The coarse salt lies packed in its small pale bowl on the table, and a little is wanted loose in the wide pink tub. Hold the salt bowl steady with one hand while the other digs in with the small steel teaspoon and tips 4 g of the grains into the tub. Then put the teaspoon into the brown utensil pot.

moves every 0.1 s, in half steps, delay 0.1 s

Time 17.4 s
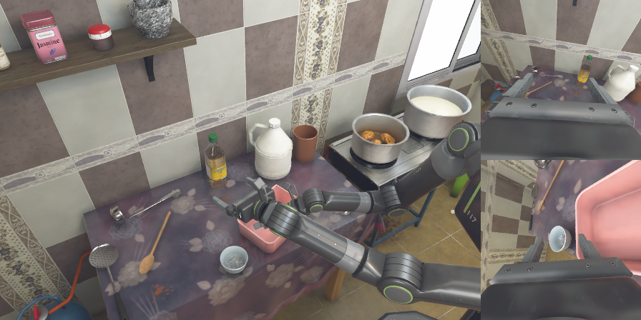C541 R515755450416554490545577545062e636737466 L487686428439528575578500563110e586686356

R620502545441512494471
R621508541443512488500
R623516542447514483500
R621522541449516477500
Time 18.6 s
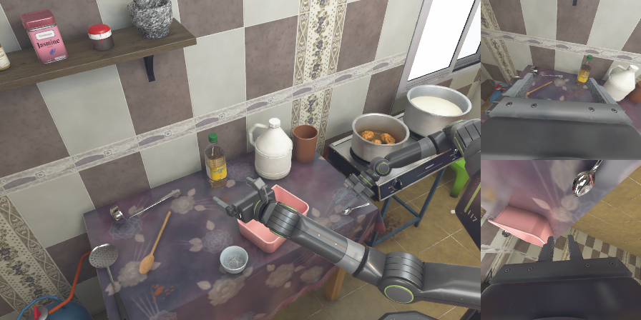C541 R591770482432566467565533432026e693700506 L487686428439528575578500563110e586685356

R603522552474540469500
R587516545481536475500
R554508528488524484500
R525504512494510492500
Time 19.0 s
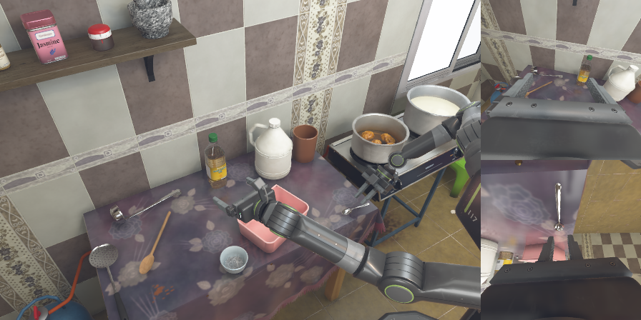C541 R614775495441576473543502410026e702684510 L487686428439528575578500563110e586685356

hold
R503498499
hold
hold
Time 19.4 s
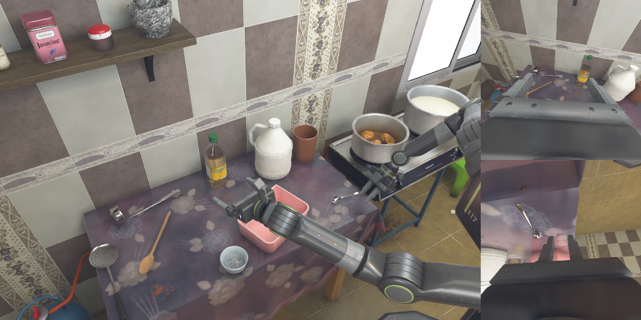C541 R616776496442577473541500409026e702683510 L487686428439528575578500563110e586685356

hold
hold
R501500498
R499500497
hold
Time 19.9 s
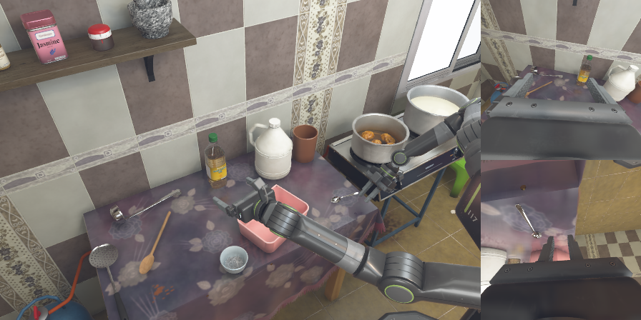C541 R616776496442577473541500409026e702684510 L487686428439528575578500563110e586685356

hold
hold
R498500508500502500500
R489502522
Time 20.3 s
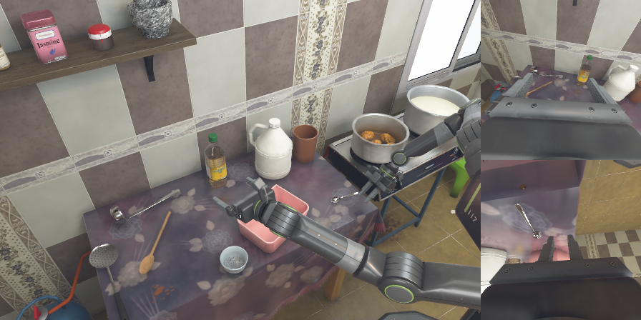C541 R616776496442577473541500409026e702684510 L487686428439528575578500563110e586685356

R479508539500502500500
R472512554502502501500
R471518558502502501500
R475526551500504500500
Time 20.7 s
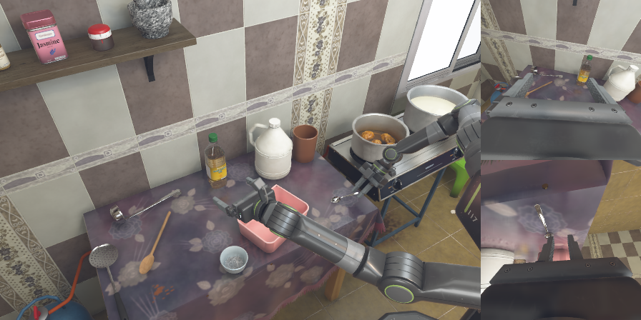C541 R609779507441577475540500408026e695687512 L487686428439528575578500563110e586685356

R486534531
R496536513
R501532503
R503522499
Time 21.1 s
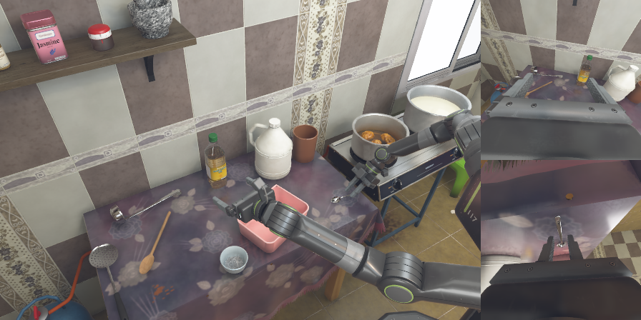C541 R607787512441577475538500408026e692696509 L487686428439528575578500563110e586685356

R501512498
hold
R503502499
hold
hold
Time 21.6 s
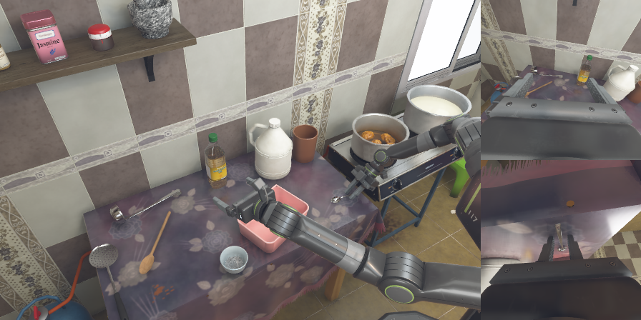C541 R607788512441577475538500408026e692698508 L487686428439528575578500563110e586685356

R503500499
R503500499502500501496
hold
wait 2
R501500503500500500496
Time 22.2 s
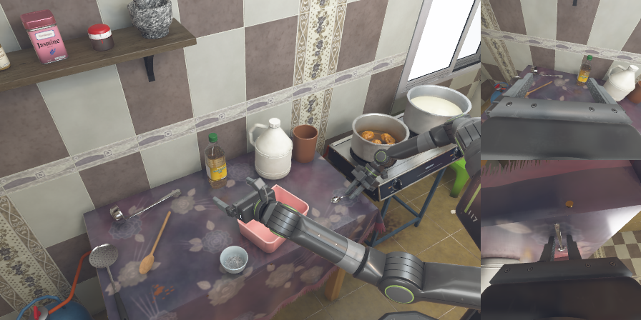C541 R607788512441577475539500408022e692698508 L487686428439528575578500563110e586685356

hold
R501500503502500501496
hold
R502500501502502501496
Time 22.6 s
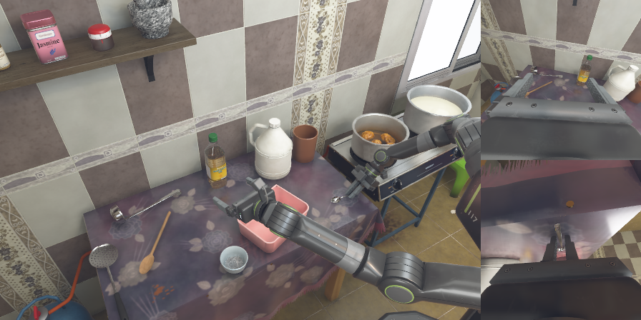C541 R607788512441576475539500408015e692698508 L487686428439528575578500563110e586685356

hold
R499500502500500500497
hold
R502500501502500501497
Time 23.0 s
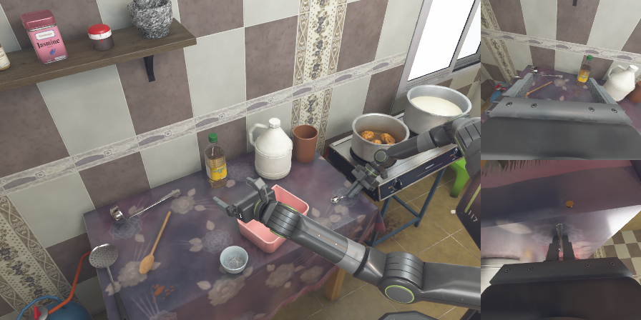C541 R607788512440576475539499408007e692698508 L487686428439528575578500563110e586685356

hold
hold
hold
R503486499
R501470498500500500505
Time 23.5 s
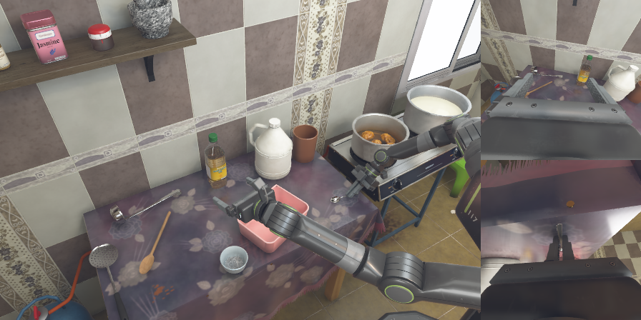C541 R607788512440576475538500408006e692697508 L487686428439528575578500563110e586685356

R493448496500498500500
R480432489499494502500
R451430476498486506500
R419438464496478511500
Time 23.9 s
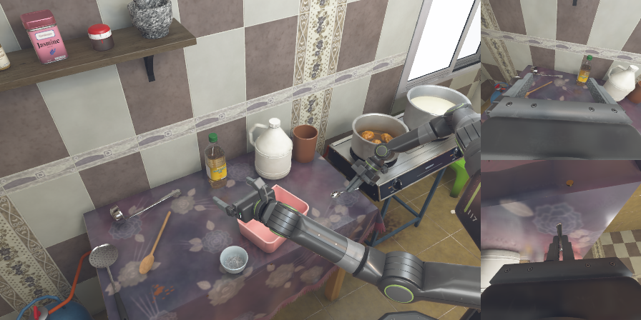C541 R603777511441576473542500409006e689686515 L487686428439528575578500563110e586685356

R401442456498470514500
R394444449500466513500
R393442447502464513500
R396440446504464514500
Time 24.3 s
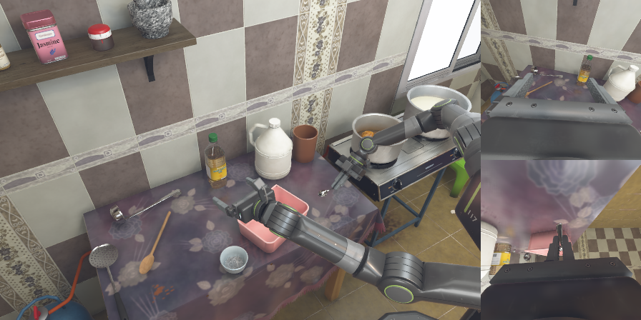C541 R581764500442570458562504421006e675691518 L487686428439528575578500563110e586685356

R399438447508464513500
R401438447511464512500
R400436451515464511500
R401436454517464512500
